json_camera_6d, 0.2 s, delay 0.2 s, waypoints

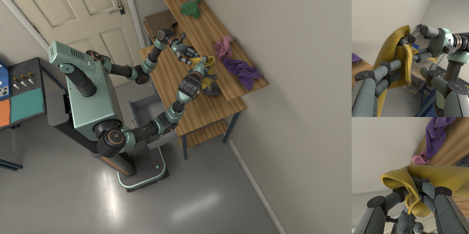R 147 -262 969, 40 -60 69, 1 76 65, 0, tips 0 -7 146, 12 7 147, -12 9 147. L 87 -279 1010, 61 71 -35, -74 36 -57, 34, tips 0 26 146, 12 -25 147, -12 -25 147. Base. Camera 2148, -6 -44 -90
{"right": {"position": [0.147, -0.262, 0.969], "rotation": [0.917, 0.249, -0.312, 0.015, 0.760, 0.650], "gripper": 0.000, "thumb": [0.000, -0.007, 0.146], "index": [0.012, 0.007, 0.147], "middle": [-0.012, 0.009, 0.147]}, "left": {"position": [0.087, -0.279, 1.010], "rotation": [0.277, -0.607, -0.745, -0.739, 0.361, -0.568], "gripper": 0.034, "thumb": [0.000, 0.026, 0.146], "index": [0.012, -0.025, 0.147], "middle": [-0.012, -0.025, 0.147]}, "base": [0.000, 0.000, 0.000]}

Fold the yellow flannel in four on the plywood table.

{"right": {"position": [0.147, -0.262, 0.969], "rotation": [0.917, 0.251, -0.311, 0.013, 0.759, 0.651], "gripper": 0.000, "thumb": [0.000, 0.015, 0.133], "index": [0.012, -0.012, 0.138], "middle": [-0.012, -0.008, 0.139]}, "left": {"position": [0.087, -0.279, 1.010], "rotation": [0.277, -0.607, -0.745, -0.739, 0.361, -0.569], "gripper": 0.020, "thumb": [0.000, 0.019, 0.146], "index": [0.012, -0.016, 0.147], "middle": [-0.012, -0.017, 0.147]}, "base": [0.000, 0.000, 0.000]}
